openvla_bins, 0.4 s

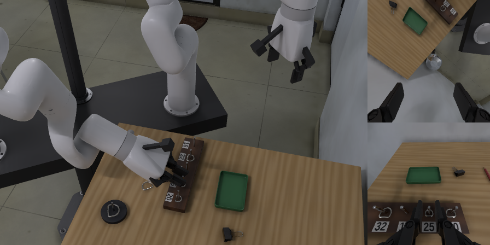R -17 143 1173, 84 49 23, -23 71 -66, 24. L 252 -139 1076, -2 72 69, -45 -63 64, 89. Camera 1009, 0 -69 -73

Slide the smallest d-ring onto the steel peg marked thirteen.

128 134 134 128 128 128 68 128 128 128 128 128 128 255
